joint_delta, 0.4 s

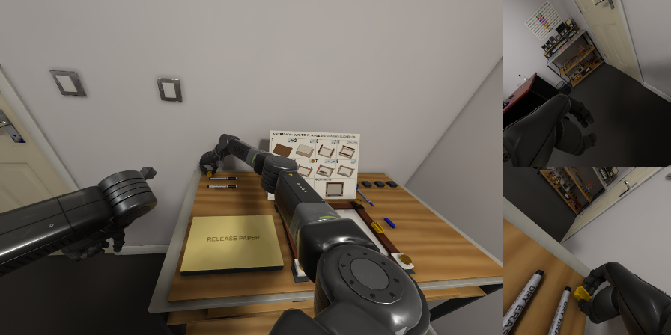R joints 83 44 -76 34 103 -51 -61, 680 -489 30, 15 -21 -97, 81 58 0, 13, tips 15 34 123, 24 63 125, 5 62 125, -10 40 58, -21 40 53. L joints 103 -1 -95 88 66 -110 127, 488 -45 128, 5 2 -100, -74 -67 -5, 17, tips 15 -31 124, 23 -63 125, 6 -63 125, -10 -40 66, -21 -39 59. Torso joints 231. Base. Head -50 30. Camera 103 -72 537, 50 -66 -56, -76 -64 8

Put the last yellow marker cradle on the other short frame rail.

R552583443646488489593487t501519493i498489496m501490495r499501498l500501498 L499500499501500500501499t500500500i500500501m500500500r500500499l500500500 B500500500
